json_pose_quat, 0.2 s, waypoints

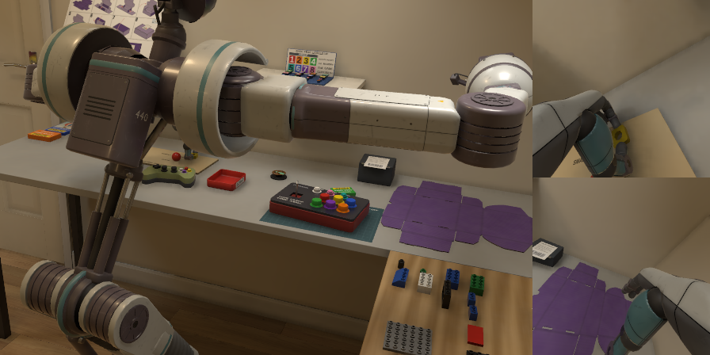R 714 -635 282, 0 1 -100, 99 -16 0, 119, tips 21 -14 152, 30 130 154, 6 130 155. L 786 406 8, 0 0 -100, -95 -31 0, 16, tips 24 -31 133, 26 -81 135, 8 -54 92. Base. Camera -881 -785 729, 83 43 -36, 48 -88 5
{"right": {"position": [0.714, -0.635, 0.282], "rotation": [0.002, -0.762, -0.647, -0.001], "gripper": 0.119, "thumb": [0.021, -0.014, 0.152], "index": [0.030, 0.130, 0.154], "middle": [0.006, 0.130, 0.155]}, "left": {"position": [0.786, 0.406, 0.008], "rotation": [0.002, -0.810, 0.587, -0.002], "gripper": 0.016, "thumb": [0.024, -0.031, 0.133], "index": [0.026, -0.081, 0.135], "middle": [0.008, -0.054, 0.092]}, "base": [0.000, 0.000, 0.000]}

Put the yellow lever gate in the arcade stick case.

{"left": {"position": [0.786, 0.407, 0.008], "gripper": 0.000, "thumb": [0.025, -0.040, 0.130], "index": [0.028, -0.072, 0.131], "middle": [0.008, -0.054, 0.088]}}
